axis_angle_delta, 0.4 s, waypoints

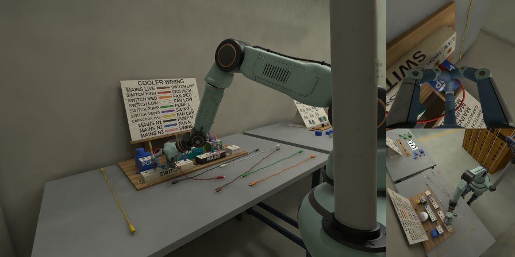R 647 264 886, 64 59 -50, 40 30 86, 0, tips 0 -8 130, 8 1 134, -8 2 134. Base. Camera -175 567 1227, 82 -53 -22, -55 -83 -6

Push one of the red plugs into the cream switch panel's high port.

position: 0.0 0.0 -1.3; rotation: -0.55 0.84 0.02 0.6; gripper: 0.4; thumb: 0.0 0.8 -0.6; index: -2.1 -0.9 -1.9; middle: 2.0 -0.9 -1.7
base: 0.0 0.0 0.0
